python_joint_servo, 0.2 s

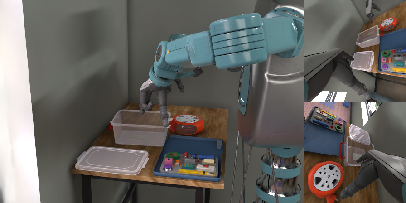R joints 28 45 -23 116 60 -91 -17, 408 -260 143, -16 -22 -96, 55 79 -27, 72, tips 15 -12 123, 15 106 124, 6 44 74. L joints 113 72 -122 134 68 -40 25, 394 213 221, 0 0 -100, -71 71 0, 76, tips 15 15 122, 15 -108 123, 6 -46 79. Torso joints 322. Base. Camera 192 1244 598, 19 -94 -30, -98 -20 1
right.servo_j([0.484, 0.786, -0.394, 2.025, 1.044, -1.589, -0.298])
right.gripper.move(0.072)
right.move_thumb(0.015, -0.012, 0.123)
right.move_index(0.015, 0.106, 0.124)
right.move_middle(0.006, 0.044, 0.074)
left.servo_j([1.980, 1.253, -2.124, 2.331, 1.187, -0.700, 0.433])
left.gripper.move(0.076)
left.move_thumb(0.015, 0.015, 0.122)
left.move_index(0.015, -0.108, 0.123)
left.move_middle(0.006, -0.046, 0.079)
torso.move(0.322)
base.move(0.000, 0.000, 0.000)

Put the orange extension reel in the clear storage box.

right.move_index(0.016, 0.105, 0.123)
right.move_middle(0.006, 0.044, 0.075)
left.servo_j([1.980, 1.253, -2.124, 2.331, 1.188, -0.700, 0.432])
left.gripper.move(0.072)
left.move_thumb(0.015, 0.012, 0.123)
left.move_index(0.015, -0.107, 0.124)
left.move_middle(0.006, -0.044, 0.074)
